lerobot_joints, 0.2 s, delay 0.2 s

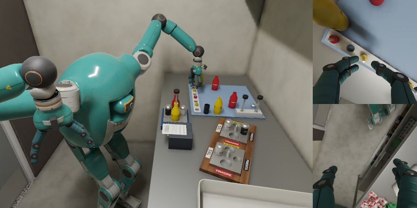R joints 116 126 -59 130 127 -108 -22, 271 -387 286, 0 0 -100, 50 87 0, 126, tips 0 -75 146, 12 74 147, -12 74 147. L joints 70 134 -87 109 -63 53 -47, 256 607 65, 1 1 -100, 85 -52 0, 28, tips 0 23 146, 12 -22 147, -12 -22 147. Torso joints 408. Base. Camera 726 -614 707, -46 72 -53, 84 54 0
{"right_j1.pos": 116.2, "right_j2.pos": 125.7, "right_j3.pos": -58.8, "right_j4.pos": 129.5, "right_j5.pos": 126.6, "right_j6.pos": -107.5, "right_j7.pos": -21.7, "right_grip.pos": 100, "right_thumb_x.pos": 0.0, "right_thumb_y.pos": -74.9, "right_thumb_z.pos": 145.6, "right_index_x.pos": 11.5, "right_index_y.pos": 73.6, "right_index_z.pos": 146.7, "right_middle_x.pos": -11.5, "right_middle_y.pos": 73.6, "right_middle_z.pos": 146.7, "left_j1.pos": 69.9, "left_j2.pos": 134.2, "left_j3.pos": -86.6, "left_j4.pos": 109.2, "left_j5.pos": -62.8, "left_j6.pos": 53.3, "left_j7.pos": -46.7, "left_grip.pos": 22, "left_thumb_x.pos": 0.0, "left_thumb_y.pos": 23.2, "left_thumb_z.pos": 145.5, "left_index_x.pos": 11.5, "left_index_y.pos": -21.7, "left_index_z.pos": 146.8, "left_middle_x.pos": -11.5, "left_middle_y.pos": -21.8, "left_middle_z.pos": 146.8, "t1.pos": 408.3, "forward.pos": 0.0, "left.pos": 0.0, "turn_left.pos": 0.0}

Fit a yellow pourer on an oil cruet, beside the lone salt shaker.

{"right_j1.pos": 116.2, "right_j2.pos": 125.7, "right_j3.pos": -58.7, "right_j4.pos": 129.5, "right_j5.pos": 126.6, "right_j6.pos": -107.6, "right_j7.pos": -21.7, "right_grip.pos": 100, "right_thumb_x.pos": 0.0, "right_thumb_y.pos": -74.9, "right_thumb_z.pos": 145.6, "right_index_x.pos": 11.5, "right_index_y.pos": 73.6, "right_index_z.pos": 146.8, "right_middle_x.pos": -11.5, "right_middle_y.pos": 73.6, "right_middle_z.pos": 146.8, "left_j1.pos": 69.5, "left_j2.pos": 133.1, "left_j3.pos": -87.3, "left_j4.pos": 108.7, "left_j5.pos": -63.2, "left_j6.pos": 52.0, "left_j7.pos": -46.5, "left_grip.pos": 23, "left_thumb_x.pos": 0.0, "left_thumb_y.pos": 23.5, "left_thumb_z.pos": 145.6, "left_index_x.pos": 11.5, "left_index_y.pos": -22.1, "left_index_z.pos": 146.9, "left_middle_x.pos": -11.5, "left_middle_y.pos": -22.1, "left_middle_z.pos": 146.9, "t1.pos": 408.3, "forward.pos": 0.0, "left.pos": 0.2, "turn_left.pos": 0.0}
